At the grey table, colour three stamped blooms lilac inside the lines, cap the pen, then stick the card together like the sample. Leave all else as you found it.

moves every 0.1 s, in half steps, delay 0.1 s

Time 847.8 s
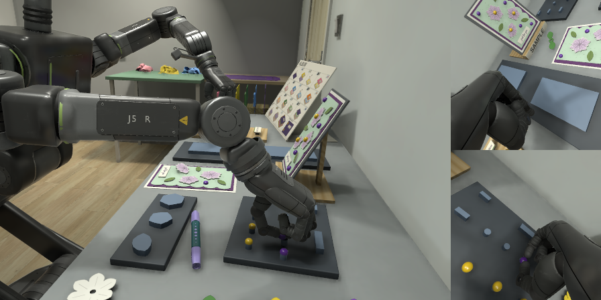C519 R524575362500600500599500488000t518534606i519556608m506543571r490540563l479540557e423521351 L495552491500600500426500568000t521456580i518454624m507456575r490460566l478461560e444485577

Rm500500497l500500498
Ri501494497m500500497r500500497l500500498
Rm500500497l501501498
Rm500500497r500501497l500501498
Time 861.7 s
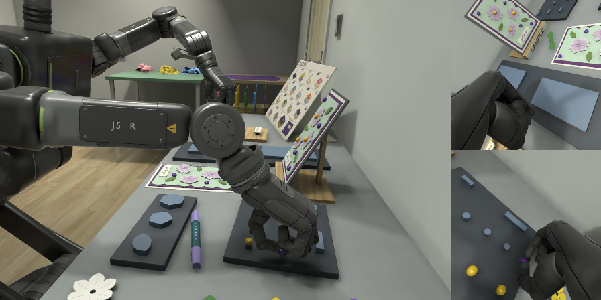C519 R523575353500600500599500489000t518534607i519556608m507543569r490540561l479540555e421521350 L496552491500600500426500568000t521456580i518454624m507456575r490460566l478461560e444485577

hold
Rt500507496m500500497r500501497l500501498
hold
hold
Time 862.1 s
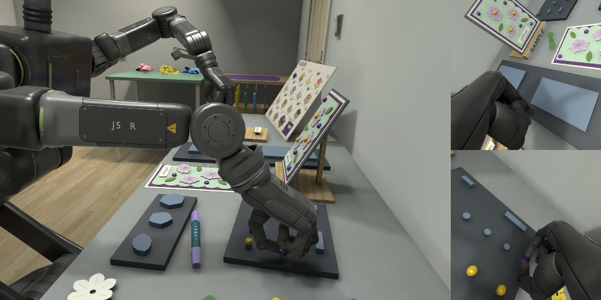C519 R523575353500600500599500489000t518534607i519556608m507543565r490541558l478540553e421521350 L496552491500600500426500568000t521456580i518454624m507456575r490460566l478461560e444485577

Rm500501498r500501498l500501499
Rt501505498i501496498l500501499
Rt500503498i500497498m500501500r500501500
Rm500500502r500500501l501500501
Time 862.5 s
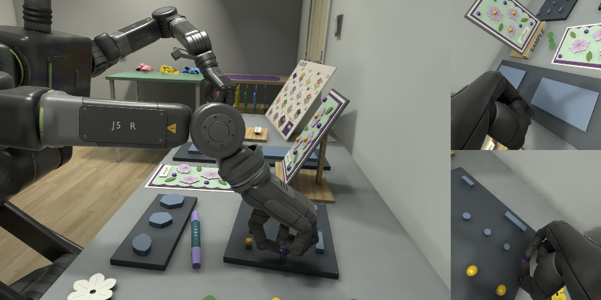C519 R523575353500600500599500489001t518534607i519556608m507544563r490542556l478541551e421521350 L495552491500600500426500568000t521456580i518454624m507456575r490460566l478461560e444485577

Rr500500502
Rm500500502r500500502l501499502
R497496501
R497492501
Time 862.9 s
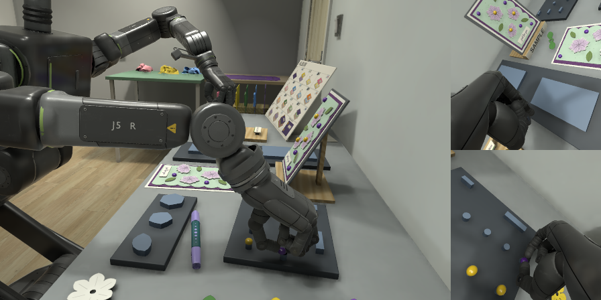C519 R523575353500600500599500489001t517534606i519556608m507544565r490542558l479541553e421521350 L495552491500600500426500568000t521456580i518454624m507456575r490460566l478461560e444485577

R497486501
R498478504
R494470508
R486462518500496500500
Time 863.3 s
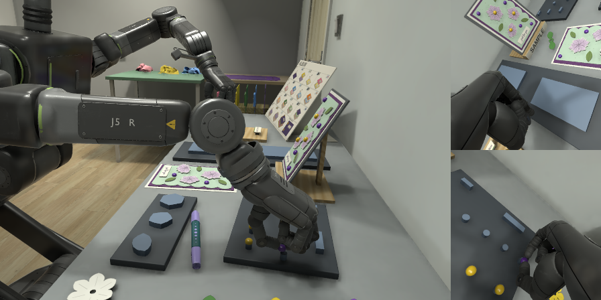C519 R523573353500600500599500489001t517534606i519556608m507544566r490542559l479540553e420520349 L496552491500600500426500568000t521456580i518454624m507456575r490460566l478461560e444485577

R473460531500490500500
R461462545500484500500
R448468561500480500500
R440474573500476500500i501496498e462490478
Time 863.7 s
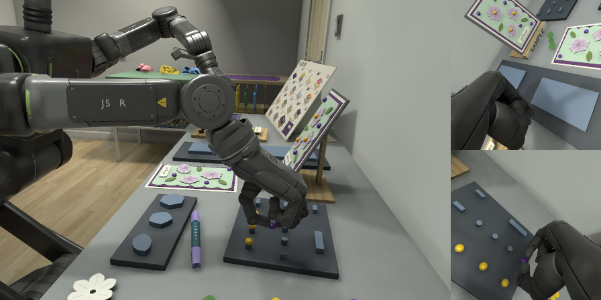C519 R517565360500600500600500497001t517534606i519556608m507544566r490542559l479540553e414518345 L495552491500600500426500568000t521456580i518454624m507456575r490460566l478461560e444485577

R432482580502472501500t501504498e459490479
R429486585502472501500t500505498i501495498m500500499r500500499l500501499e464492482
R428490587502472501500m500500498r500501498
R429494585502472501500t500506497i501494497l500501498
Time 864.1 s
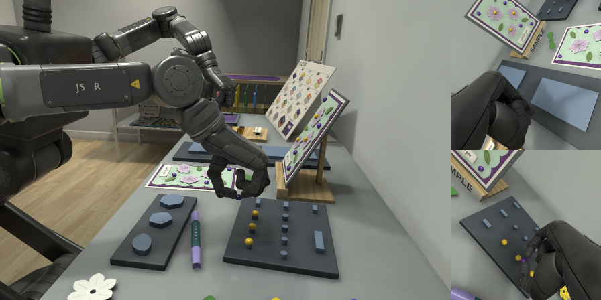C519 R502562379500600500598500518001t517534606i519556608m507544565r490542558l479541553e406516341 L495552491500600500426500568000t521456580i518454624m507456575r490460566l478461560e445485577

R429496585502470501500m500501498r499501498
R428500587499470502500t501507497i501493496
R428502587499470502500
R429504585502472501500
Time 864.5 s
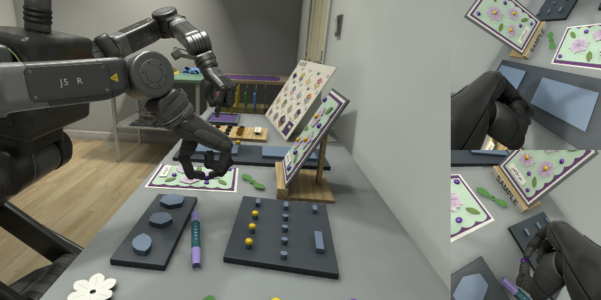C519 R489562394500600499594500535001t517534607i519556608m507545563r490543556l478542551e402517340 L495552491500600500426500568000t521456580i518454624m507456575r490460566l478461560e444485577

R429508585502472501500e496498500
R429512585502472501500e500498500
R432512584500472500500
R434516579500474500500t500505497i501495497
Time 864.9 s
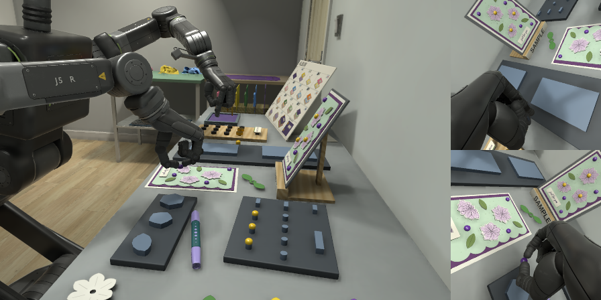C519 R475564411500600500585500553001t517534607i519556608m507545563r489543556l478542551e402517340 L495552491500600500426500568000t521456580i518454624m507456575r490460566l478461560e445485577

R444512568500476500500t500503498i501496498m500499501
R454512555502480501500m500499502r500499501l500499501
R466510539502486501500m500499503r500499502l501499502
R479506523
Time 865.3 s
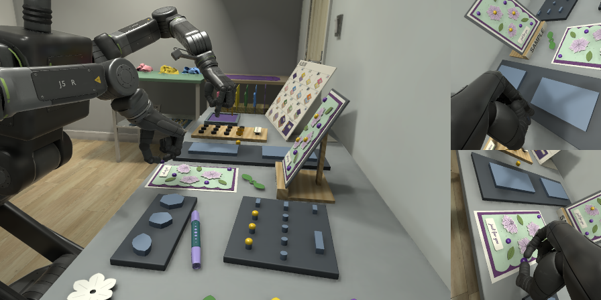C519 R464567424500600500575500566001t517534606i519556608m507544564r490542557l478541552e405518341 L496552491500600499426500568000t521456580i518454624m507456575r490460566l478461560e445485577

R489502512500496500500
hold
hold
hold
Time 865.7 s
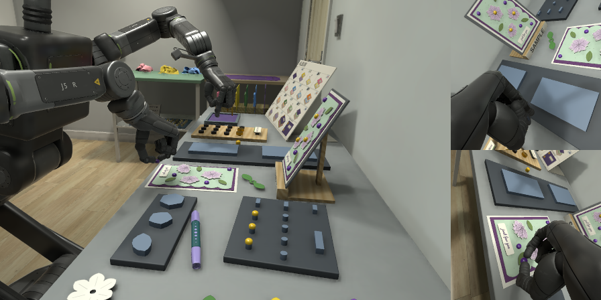C519 R462568426500600500574500568001t517534606i519556608m507544566r490542558l479541553e405519341 L496552491500600499426500568000t521456580i518454624m507456575r490460566l478461560e445485577

hold
hold
R498498499
hold
R498498499
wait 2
R500506500
R500514500
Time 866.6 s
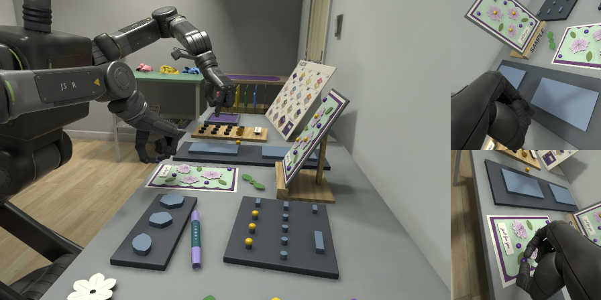C519 R463568426500600500574500568001t517534606i519556608m507544566r490542558l479541553e405519341 L495552491500600499426500568000t521456580i518454624m507456575r490460566l478461560e445485577

R501528503
R501538503
R501540503
R499534502
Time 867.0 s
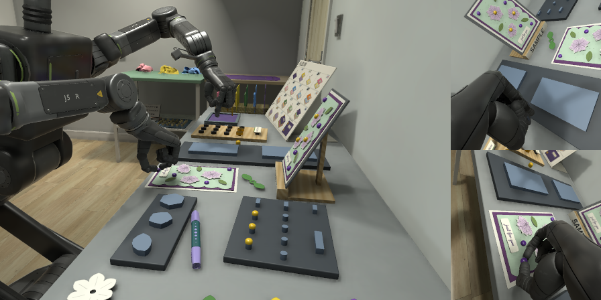C519 R463576426500600500574500568001t517534606i519556608m507544566r490542558l479541553e406522341 L496552491500600499426500568000t521456580i518454624m507456575r490460566l478461560e445485577

R499524502e504504502
R498518499
R500510500
R498506499
